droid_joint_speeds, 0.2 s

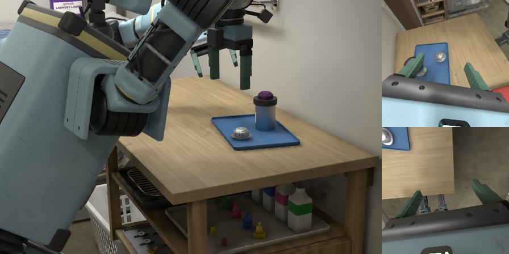R joints 24 135 43 123 -40 84 -127, 361 -237 229, 0 0 -100, 0 -100 0, 110. L joints 130 40 -79 89 -42 74 -78, 528 80 180, -23 -77 -60, -84 46 -27, 90. Torso joints 267. Base. Camera -386 -1380 543, 47 83 -30, 87 -50 -2

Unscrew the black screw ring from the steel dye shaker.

[0.00, 0.00, 0.00, 0.00, 0.00, 0.00, 0.00, 0.00, -0.42, 0.05, 0.09, -0.28, 0.28, -0.47, 0.13, 0.18, 0.000, 0.000, 0.000, 0.00]
